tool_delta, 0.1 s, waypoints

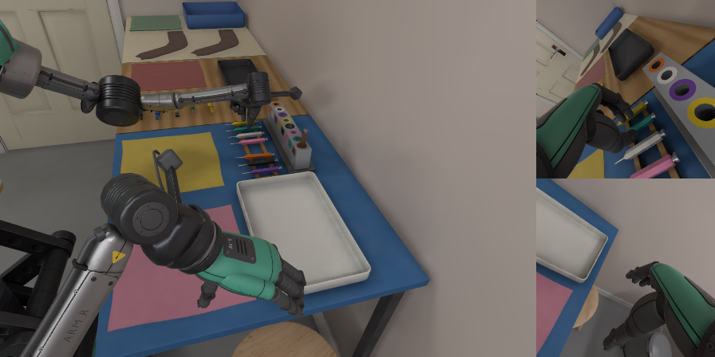R -6 419 253, 0 100 0, 98 0 17, 96, tips 15 -12 123, 21 106 124, 4 106 125, -13 107 122, -28 104 102. L -35 526 884, -12 98 18, 22 20 -95, 18, tips 16 -30 125, 24 -63 126, 6 -64 125, -10 -41 66, -22 -39 60. Base. Camera 1349, 3 64 76, 100 -5 0

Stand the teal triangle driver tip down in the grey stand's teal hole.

R500500500t500500500 L505503513499502495499t500501500i500501500m500500500l500500500 B500500500
